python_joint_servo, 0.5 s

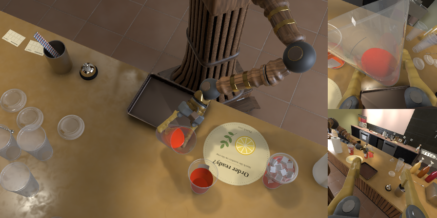R joints 147 70 38 132 13 -20 89, 395 -120 508, 28 95 -15, 96 -29 -1, 100. L joints 100 91 46 111 -5 40 146, 462 557 195, 80 34 -50, 60 -58 55, 85. Torso joints 602. Camera 655 1018 1468, -15 -40 -90, -93 37 -1
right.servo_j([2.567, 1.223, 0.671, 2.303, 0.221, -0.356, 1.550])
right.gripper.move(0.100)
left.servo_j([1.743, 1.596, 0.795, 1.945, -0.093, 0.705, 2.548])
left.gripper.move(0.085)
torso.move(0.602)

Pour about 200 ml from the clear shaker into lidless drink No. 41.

right.servo_j([2.569, 1.225, 0.670, 2.306, 0.220, -0.355, 1.550])
left.servo_j([1.756, 1.666, 0.810, 1.894, -0.086, 0.541, 2.592])
left.gripper.move(0.074)
